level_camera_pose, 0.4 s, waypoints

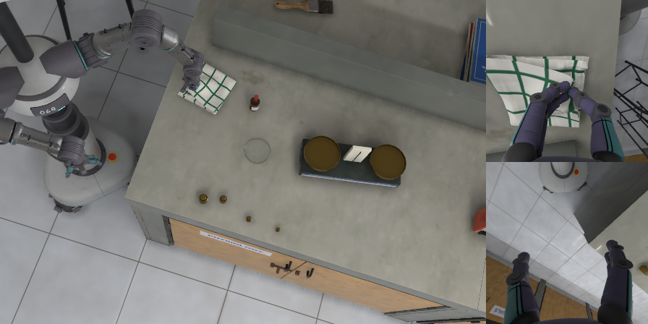R -333 1593 469, 0 100 0, 88 0 48, 83, tips 0 -50 96, 8 49 97, -8 49 97. L -27 1716 806, -4 100 3, -84 -6 54, 0, tips 0 8 97, 8 -2 97, -8 -2 98. Camera 2622, 8 95 30, 100 -9 0
R417898367500600500588500548083t500500500i500500500m500500500 L493929452496600503416494554000t500500500i500500500m500500500

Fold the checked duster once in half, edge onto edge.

L493929451t500491496i500505497m500506496
